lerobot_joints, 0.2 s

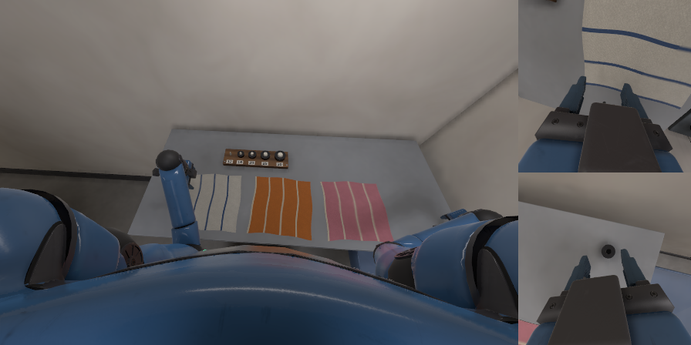R joints 68 24 78 0 -72 -1, 308 -782 862, 19 -46 -86, -92 -39 0, 58. L joints 18 0 121 0 -109 -108, 439 329 892, 20 6 -98, -98 1 -20, 66. Torso joints 677. Base. Camera 97 4 1586, 50 3 -87, 6 -100 0
{"right_j1.pos": 68.2, "right_j2.pos": 23.9, "right_j3.pos": 78.2, "right_j4.pos": 0.4, "right_j5.pos": -71.9, "right_j6.pos": -1.0, "right_grip.pos": 62, "left_j1.pos": 17.7, "left_j2.pos": 0.3, "left_j3.pos": 120.8, "left_j4.pos": 0.3, "left_j5.pos": -109.0, "left_j6.pos": -107.7, "left_grip.pos": 70, "t1.pos": 677.2, "forward.pos": 0.0, "left.pos": 0.0, "turn_left.pos": 0.0}

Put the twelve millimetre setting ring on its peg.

{"right_j1.pos": 68.2, "right_j2.pos": 23.8, "right_j3.pos": 78.3, "right_j4.pos": 0.4, "right_j5.pos": -72.0, "right_j6.pos": -1.0, "right_grip.pos": 62, "left_j1.pos": 17.8, "left_j2.pos": 0.3, "left_j3.pos": 120.8, "left_j4.pos": 0.3, "left_j5.pos": -109.0, "left_j6.pos": -107.8, "left_grip.pos": 70, "t1.pos": 677.2, "forward.pos": 0.2, "left.pos": 0.0, "turn_left.pos": 0.0}
